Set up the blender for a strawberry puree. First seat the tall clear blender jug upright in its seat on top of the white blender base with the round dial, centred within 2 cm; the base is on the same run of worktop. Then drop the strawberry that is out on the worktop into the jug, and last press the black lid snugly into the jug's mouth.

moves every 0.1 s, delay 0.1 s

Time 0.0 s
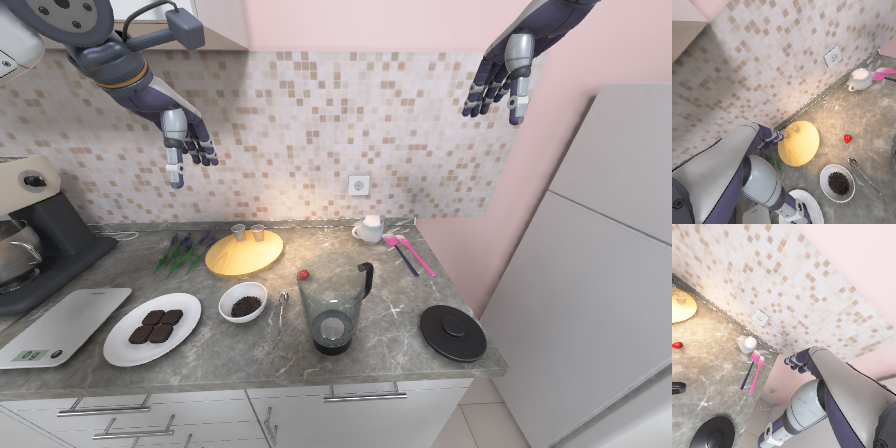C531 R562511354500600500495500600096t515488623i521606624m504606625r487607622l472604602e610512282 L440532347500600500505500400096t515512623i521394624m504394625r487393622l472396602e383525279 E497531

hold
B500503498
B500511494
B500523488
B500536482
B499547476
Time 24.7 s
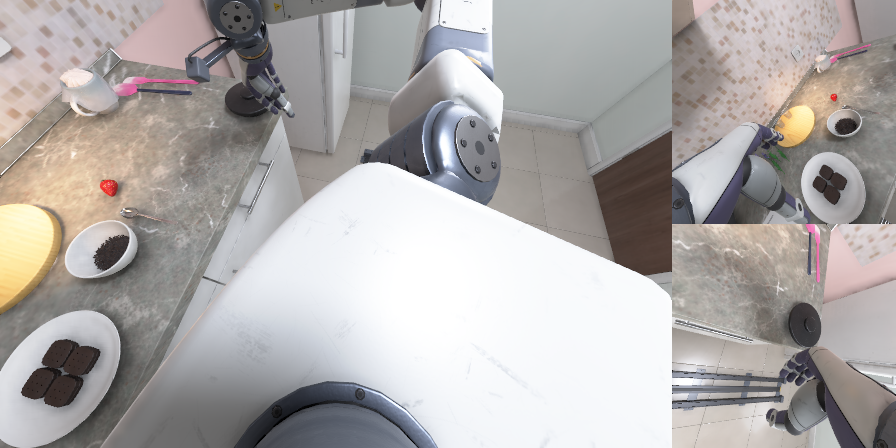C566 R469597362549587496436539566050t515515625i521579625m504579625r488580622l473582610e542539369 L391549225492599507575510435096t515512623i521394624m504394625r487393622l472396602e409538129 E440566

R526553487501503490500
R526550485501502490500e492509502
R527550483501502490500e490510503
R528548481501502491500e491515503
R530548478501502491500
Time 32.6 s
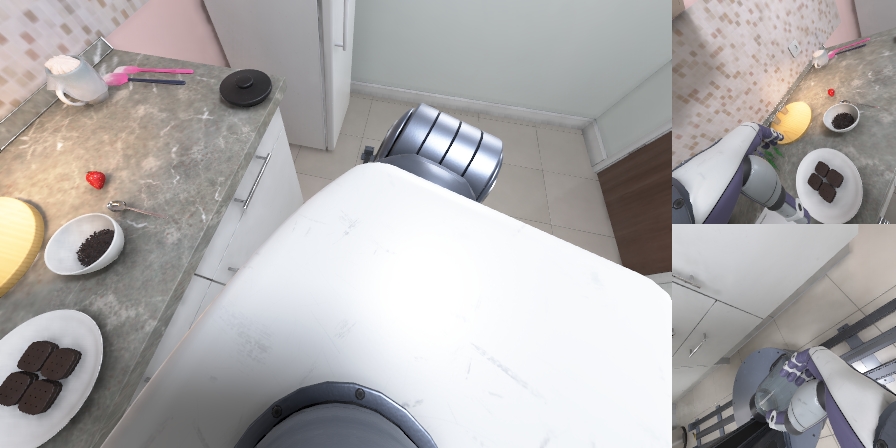C566 R526717295473533410442569543050t515514625i521579625m504579625r488580622l473582610e552606345 L391551225492599507575510435096t515512623i521394624m504394625r487393622l472396602e410537129 E440566

R500523500e500523500 L500523500e500524500
R500522501e500522501 L500522500e500523500
R500522501e500522500 L500523500e500522500
R500521500e501521500 L500521500e500522500
R500521500e501521500 L500521500e500521501
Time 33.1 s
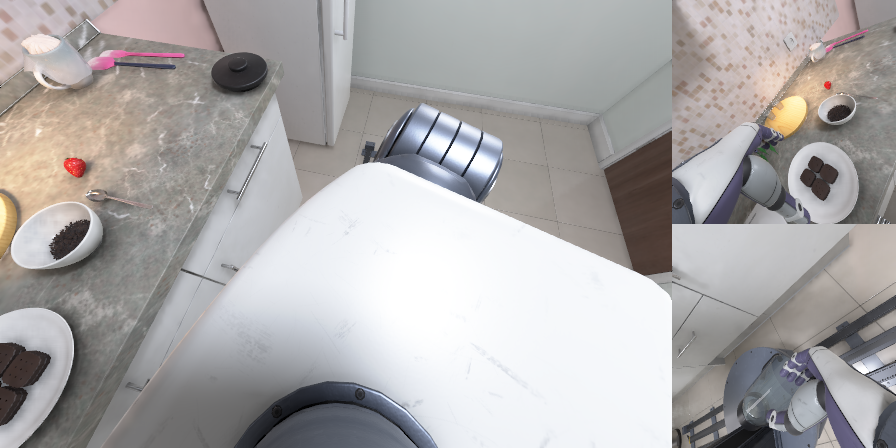C566 R526718295472533410442569543050t515514625i521579625m504579625r488580622l473582610e552607344 L391552225492599507575510435096t515512623i521394624m504394625r487393622l472396602e410537129 E440566

R500522500e500522500 L500521500e500521500
R500522500e500522501 L500522500e500522500
R500522500e500523500 L500522500e500523500
R500521500e500522501 L500522500e499522501
R500522500e500522500 L500522500e500522500
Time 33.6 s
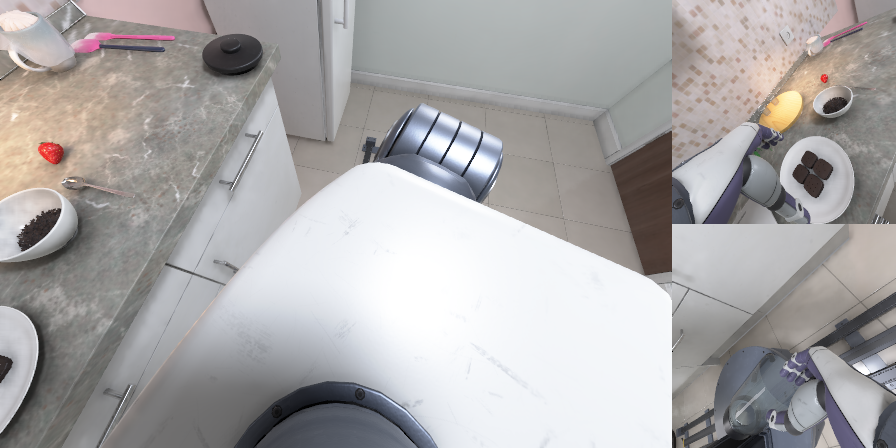C566 R526718295472533410442569543050t515514625i521579625m504579625r488580622l473582610e552606344 L391551225492599507575510435096t515512623i521394624m504394625r487393622l472396602e410537129 E440566

R500521500e501521501 L500521500e500521501
R500516500e503517504 L500516500e499520502
R500509500e502510504 L500509500e499513502
hold
hold
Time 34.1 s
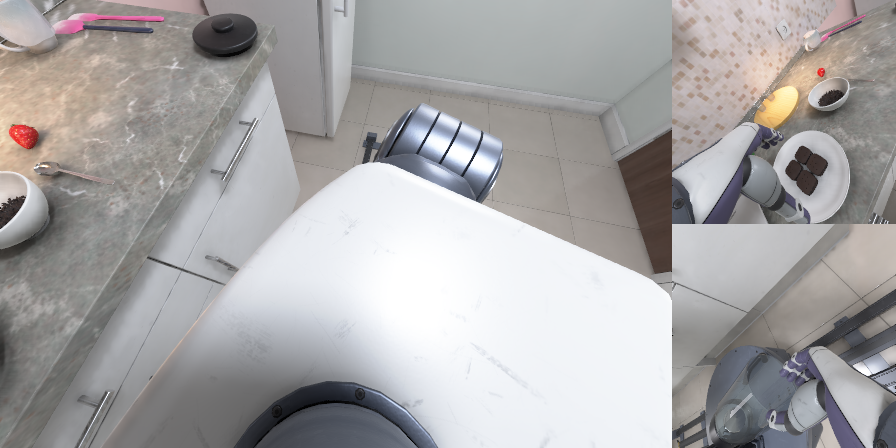C566 R526716295472533410442569543050t515514625i521579625m504579625r488580622l473582610e553606345 L391549225492599507575510435096t515512623i521394624m504394625r487393622l472396602e409537129 E440566

hold
hold
hold
R500497493500499504500
R499495485499499507500
R499496477
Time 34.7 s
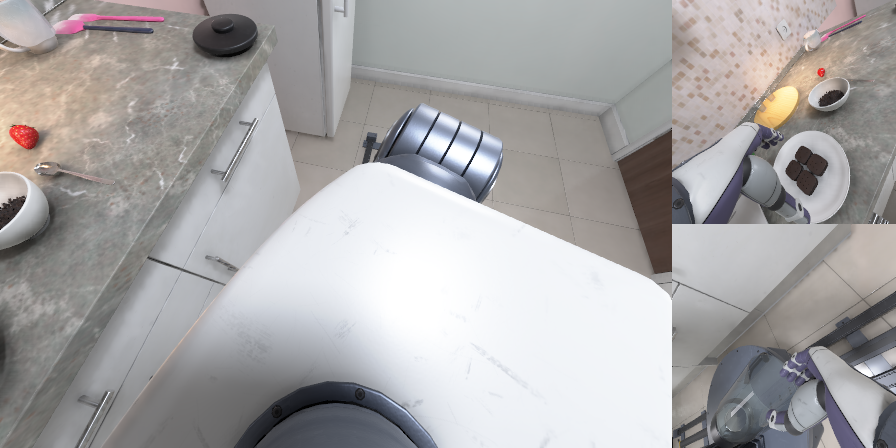C566 R526715294472532409440568542050t515514625i521579625m504579625r488580622l473582610e553606345 L391550225492599507575510435096t515512623i521394624m504394625r487393622l472396602e409538129 E440566

R498499475
R498501473
R498502473t500506499i500495500m500495500r500495500l500497500
R499502472
R499501474t500506500i500495500m500495500r500495500l500497500
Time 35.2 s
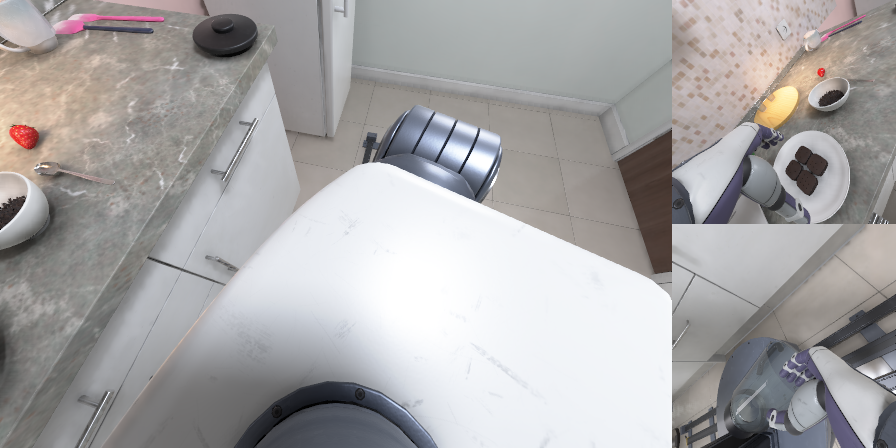C566 R525715281471530409438566542045t515517624i521577625m504577625r488577622l473580610e555609341 L391550225492599507575510435096t515512623i521394624m504394625r487393622l472396602e409538129 E440566

R499501484t500503500i500499500m500499500r500497500l500496500
Rt500512498i500494499m500497499
Rt500503500i500498500m500499500
R500500500t500510498i500494499m500496499r500494500l500494500
Rt499500501i500497501m500496501r500495500l500497500
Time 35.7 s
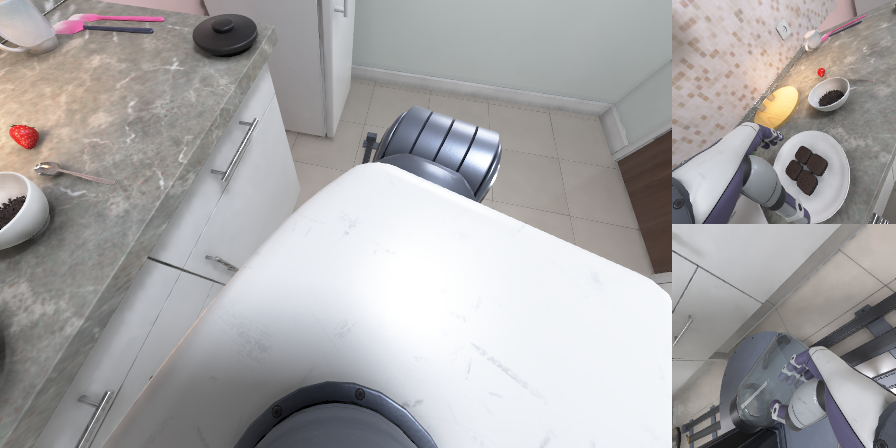C566 R525715275471530409438566542031t515526624i521571625m504573625r488573622l473575610e556611338 L391550225492599507575510435096t515512623i521394624m504394625r487393622l472396602e409538129 E440566

Rt499501501r500495500l500496500
Rt500499502i500497501m500496501r500495500l500495500
Rt500503501i500495500m500495500r500495500
Rt500505500i500494500m500494500r500495500l500495500
Rt500506500i500494500m500494500r500495500l500499500
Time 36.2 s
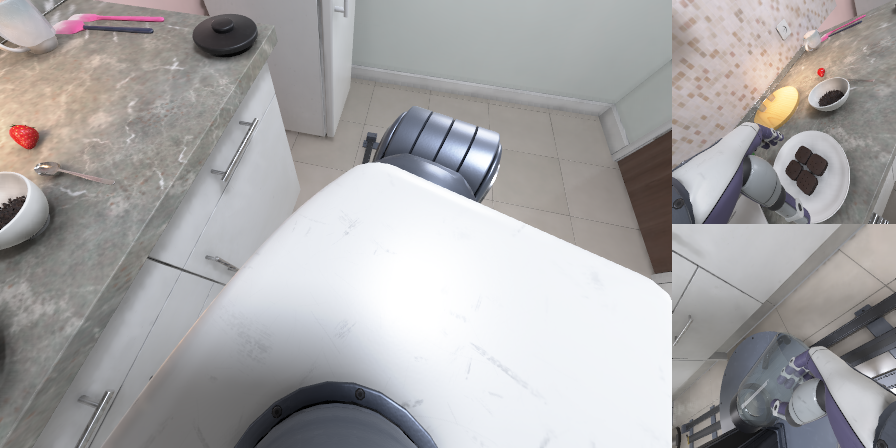C566 R525715275471530409438566542021t515529625i521564626m504566626r488564622l472568610e556611338 L391550225492599507575510435096t515512623i521394624m504394625r487393622l472396602e409538129 E440566

Rt500506500i500494500m500494500r500495500
Rt500505500i500494500m500494500r500495500
Ri500494500m500494500r500495500
Rt500500499i500494499m500494499r500495500
Rt500500499i500494499m500494499r500495500
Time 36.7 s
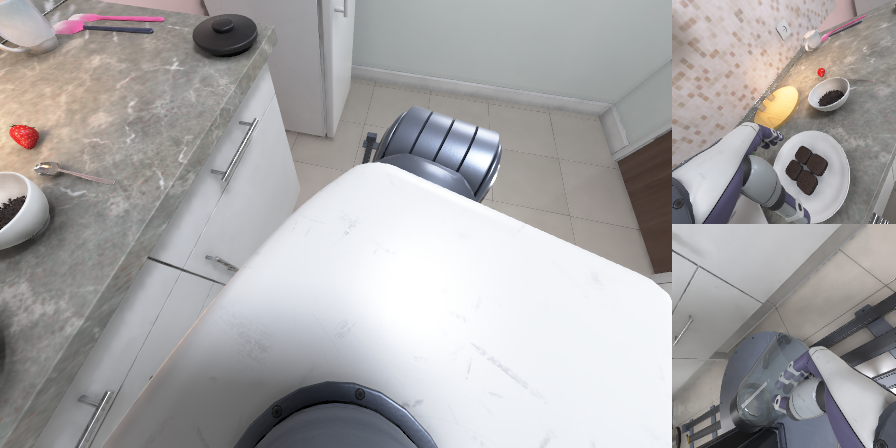C566 R525715275471530409438566542006t515535625i521555626m504556626r488556622l472567610e556611338 L391550225492599507575510435096t515512623i521394624m504394625r487393622l472396602e409538129 E440566

Rt500510497i500496498m500498499r500493500l500498499
Rt502524492i500490496m500497498
Rt503526490i499489495m500497498
Rt503526489i499487495m500496498r501494497
Rt503529487i499485493r501493496l500499500
Rt503532485i499483492m500496498r501492496
